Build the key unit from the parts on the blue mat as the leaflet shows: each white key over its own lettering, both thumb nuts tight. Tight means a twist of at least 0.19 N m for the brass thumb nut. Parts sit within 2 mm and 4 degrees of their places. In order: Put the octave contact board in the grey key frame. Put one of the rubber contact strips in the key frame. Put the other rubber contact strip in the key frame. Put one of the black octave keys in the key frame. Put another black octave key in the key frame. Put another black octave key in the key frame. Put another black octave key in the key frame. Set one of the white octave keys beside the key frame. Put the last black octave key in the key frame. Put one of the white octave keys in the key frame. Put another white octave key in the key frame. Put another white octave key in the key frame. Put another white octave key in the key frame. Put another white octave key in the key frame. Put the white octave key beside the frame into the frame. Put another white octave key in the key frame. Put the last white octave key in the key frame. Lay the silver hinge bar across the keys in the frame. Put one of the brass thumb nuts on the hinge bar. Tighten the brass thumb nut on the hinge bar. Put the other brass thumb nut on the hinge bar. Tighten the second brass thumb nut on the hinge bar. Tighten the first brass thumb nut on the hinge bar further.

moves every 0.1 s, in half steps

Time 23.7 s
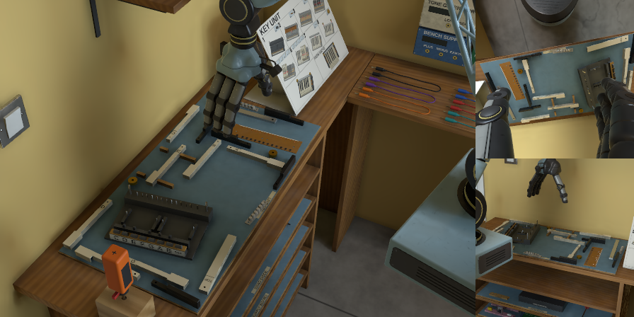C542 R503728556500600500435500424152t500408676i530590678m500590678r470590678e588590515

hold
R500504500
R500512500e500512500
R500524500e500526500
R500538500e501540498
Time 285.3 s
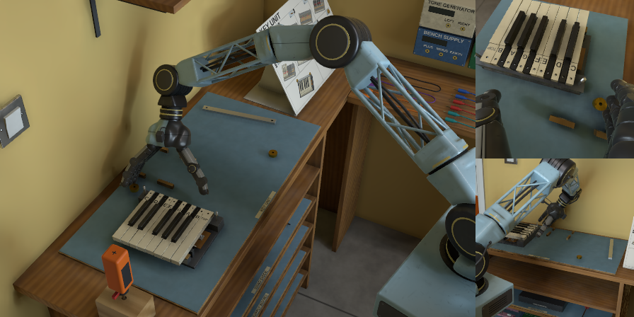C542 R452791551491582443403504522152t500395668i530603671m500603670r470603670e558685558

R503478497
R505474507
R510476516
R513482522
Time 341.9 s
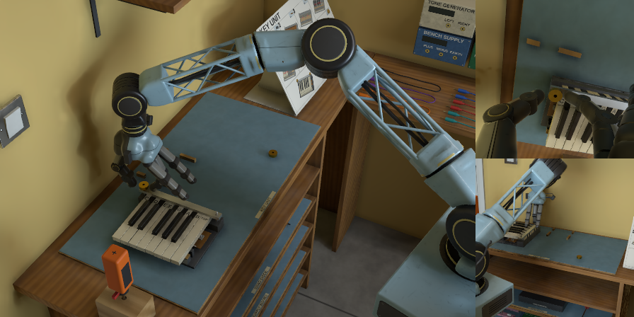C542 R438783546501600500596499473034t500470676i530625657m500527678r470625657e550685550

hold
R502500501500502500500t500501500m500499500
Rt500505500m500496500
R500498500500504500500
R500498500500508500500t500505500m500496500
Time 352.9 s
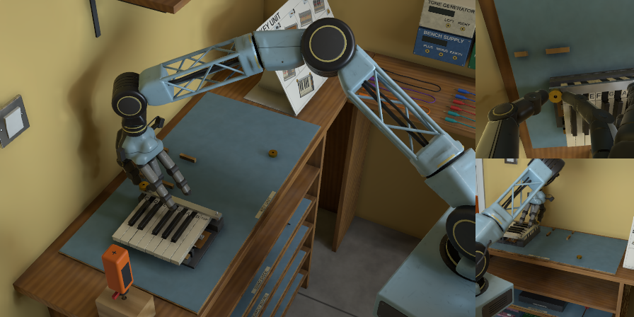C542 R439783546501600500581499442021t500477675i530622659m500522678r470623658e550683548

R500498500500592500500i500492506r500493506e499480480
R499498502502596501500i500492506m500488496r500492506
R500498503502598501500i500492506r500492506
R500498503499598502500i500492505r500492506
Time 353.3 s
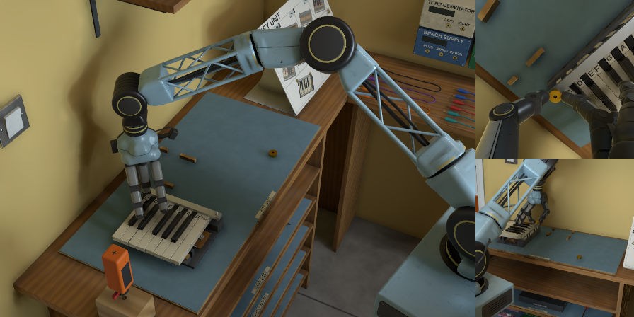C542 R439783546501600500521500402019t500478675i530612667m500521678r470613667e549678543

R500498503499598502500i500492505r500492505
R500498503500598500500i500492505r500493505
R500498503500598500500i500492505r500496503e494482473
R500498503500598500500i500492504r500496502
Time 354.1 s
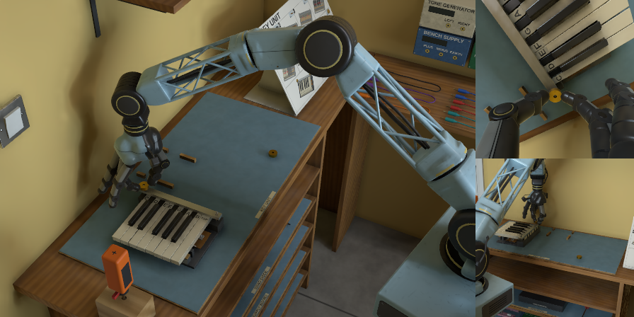C542 R439783546500600499409500459019t500478675i530596676m500521678r470602674e546671532

R500498503500564500500
R502498504500528500500
R502498504500506500500
hold
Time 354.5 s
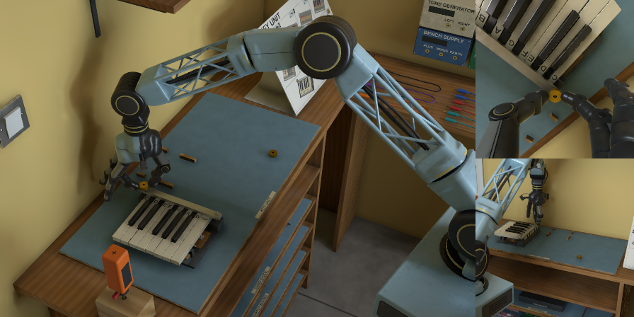C542 R439783546500600499402500479019t500478675i530594676m500521678r470602674e545670529

hold
R502498504500492500500t500503499m500493498r500503498
R500496506502482501500t500501500m500499500r500501500e505504512
R500492506502454501500t500499500m500501500
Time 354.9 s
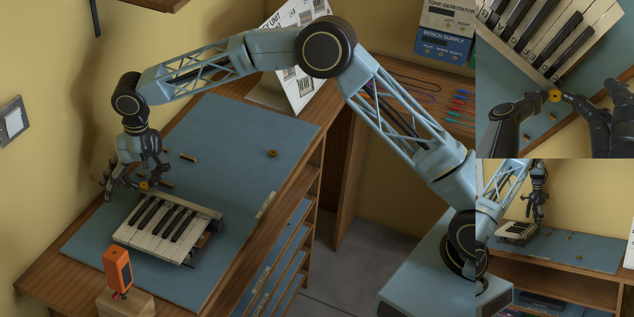C542 R439782547500600500404499472020t500478675i530595676m500522678r470602674e545670529

R502490504500426500500
R500492500500410500500t500498500m500500499
R498498499500406500500t500498500m500501500r500498501
R500500497501406498500t500495500i500505497m500504500r500503498
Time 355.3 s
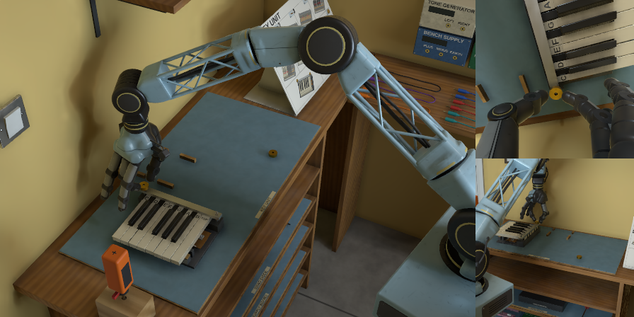C542 R439781547500600500438499421024t500476675i530595676m500523678r470602674e547672535

R498502499501406498500t500494500i500516491m500505500r500513491
R498500499500408500500i500517491r500514491
R500500500500408500500t500496501i500521487r500513491
R500502497500408500500i500515489r500511491e507522532
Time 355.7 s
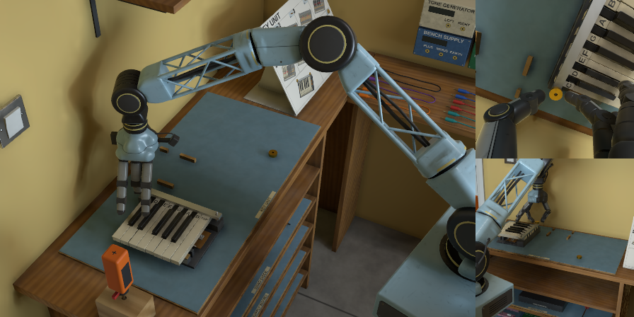C542 R439781547500600500498500400033t500471676i530616664m500528678r470617664e548675540

R498502496500408500500i500511491r500508493
R500502497500408500500i500506495
R500500500500408500500r500505496
R500502497500408500500
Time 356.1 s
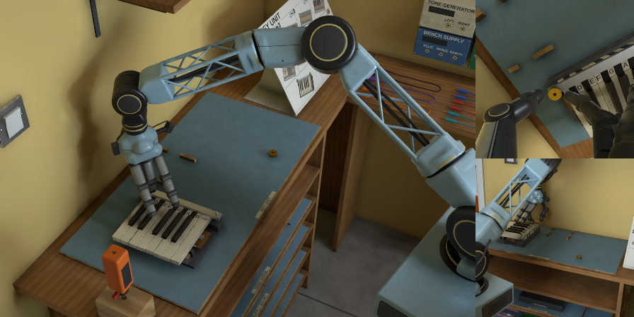C542 R438781546500600500559500419035t500470676i530624657m500528678r470621660e550680545

R500504500500408500500r500505496
R500508500500406500500
R500504500500412500500e502524523
R500504500500444500500
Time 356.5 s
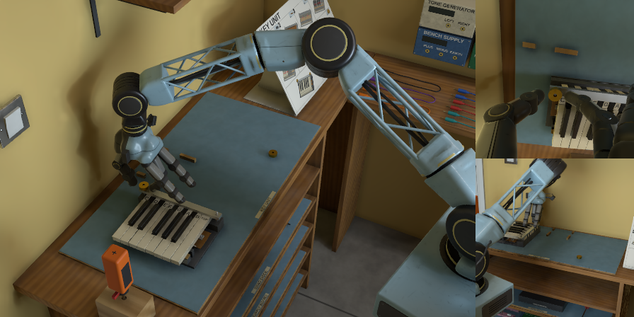C542 R439783546501600500595499469035t500470676i530624657m500528678r470623659e550684550

R500502500500478500500r500502498
hold
hold
hold
R500498500500502500500t500504500m500497500r500502498
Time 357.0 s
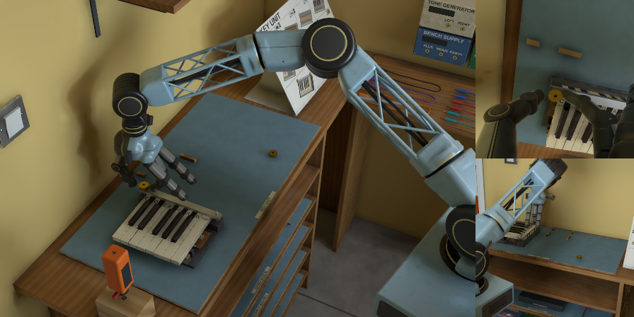C542 R438783546501600500596499473035t500470676i530624657m500528678r470623659e550685551

Rt500506500m500495500
R500500500500504500500
R500500500500508500500t500506500m500495500
R500500500500512500500t500505500m500495500
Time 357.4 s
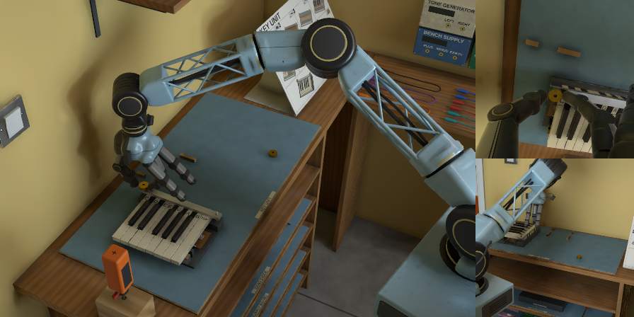C542 R438783546501600500596499471025t500475676i530624657m500524678r470622660e550685550

R499500502500516500500t500501500m500499500
R500500503500528500500t500503498i500498501m500495498r500502498
R500498503500544500500t500505498i500495504m500491497r500498501
R502498501500564500500t500507497i500493506m500488496r500494505e499488489
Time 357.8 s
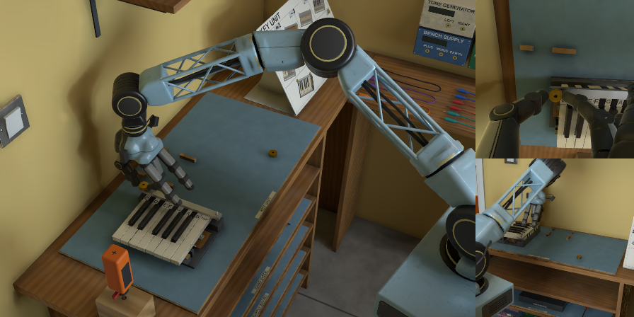C542 R438783546501600500588499452021t500478675i530622659m500522678r470620661e550684549

R502498501500582500500i500492506r500492506
R502500501500592500500t500506498i500492506m500488496r500494504
R502498501500596500500i500492506r500496503
R502498501500598500500i500492505r500499501
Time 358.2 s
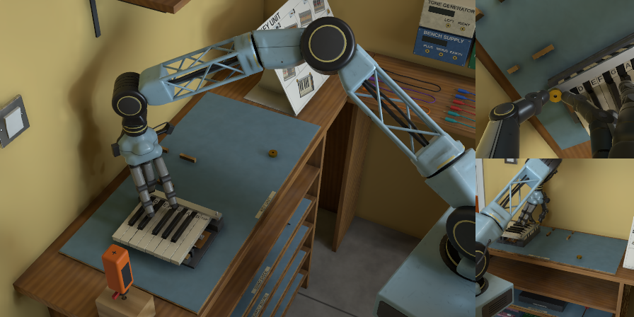C542 R439783546501600500545499411019t500479675i530613666m500521678r470607671e549680545

R502498501500598500500i500492505
R502498501500598500500i500492505e497480476
R502498501500598500500i500492505
R502498501500598500500i500492504r500499500
